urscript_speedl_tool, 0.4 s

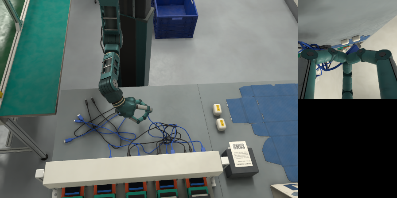R 45 990 538, 86 50 8, 31 -64 70, 1, tips 0 -10 136, 6 3 133, -9 5 137. Base. Camera 1086, 4 85 52, 100 -4 0

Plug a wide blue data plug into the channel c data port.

speedl(in_tool([-0.035, 0.012, -0.033, 0.02, -0.45, 0.54]), a=5)
rq_move(255)
set_thumb([0.000, 0.000, 0.000])
set_index([0.000, 0.000, 0.000])
set_middle([0.000, 0.000, 0.000])
set_base([0.000, 0.000, 0.000])
